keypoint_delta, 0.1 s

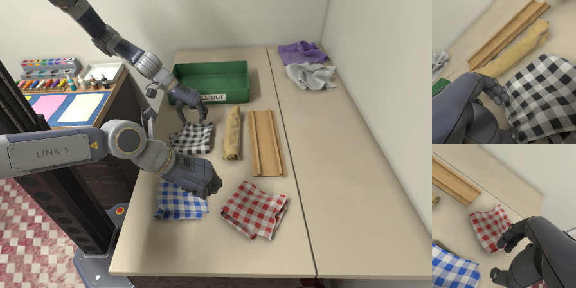R -76 514 384, -1 99 10, 100 1 2, 32, tips 15 23 125, 24 70 126, 6 70 125, -10 41 66, -22 40 59. L -127 600 752, 1 100 0, -99 1 10, 45, tips 15 -17 125, 23 -76 125, 6 -77 125, -10 -40 66, -22 -39 59. Base. Camera 641, -5 70 72, 100 7 0

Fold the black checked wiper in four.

R500500500505500500496500500t500499499i500500500m500501500r500500500l500500500 L497506498507500499498499502t500500500i500500500m500500500r500500500l500500500
